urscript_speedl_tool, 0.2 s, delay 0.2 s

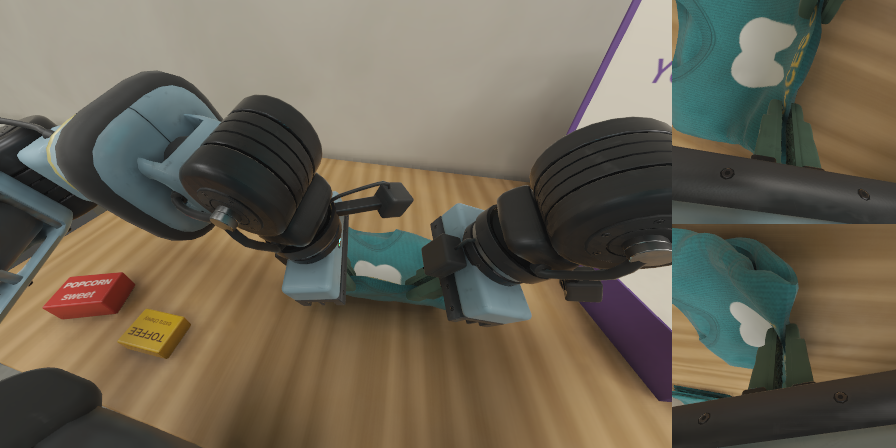R 110 271 169, -29 92 26, -8 25 -97, 5. L 15 267 182, 32 92 21, -7 24 -97, 6. Base. Head 15 42. Camera 360, 0 67 74, 100 0 0

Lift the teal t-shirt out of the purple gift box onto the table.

speedl(in_tool([0.018, 0.065, 0.046, -0.18, -0.01, 0.06]), a=5) # right
rq_move(255) # right
speedl(in_tool([-0.016, 0.069, 0.048, -0.14, 0.00, -0.05]), a=5) # left
rq_move(242) # left
set_base([0.000, 0.000, 0.00])
set_head([0.00, 0.00])
